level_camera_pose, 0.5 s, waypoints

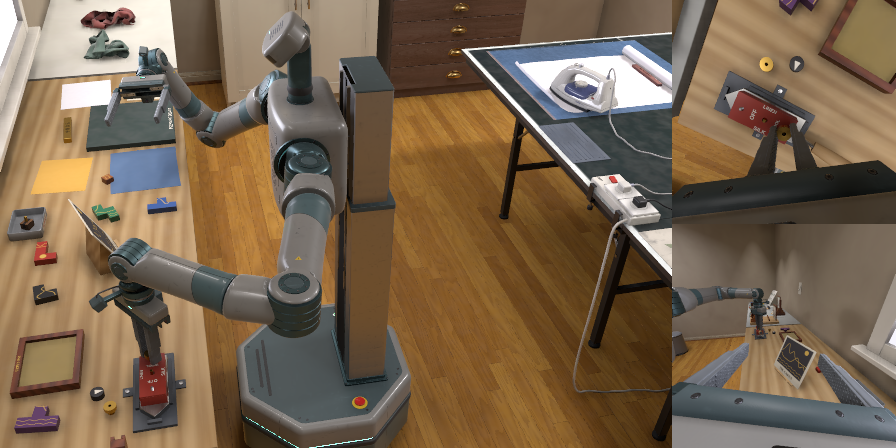R -548 934 1790, -5 23 -97, -99 11 8, 128. L -391 1148 1116, 0 100 0, -75 0 66, 23. Base. Camera 2016, 0 58 81, 100 -1 0
R363733697495523403401511508128 L402787529500600500425500566023 B500500500

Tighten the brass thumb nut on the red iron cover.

L402787529500600500542500591014
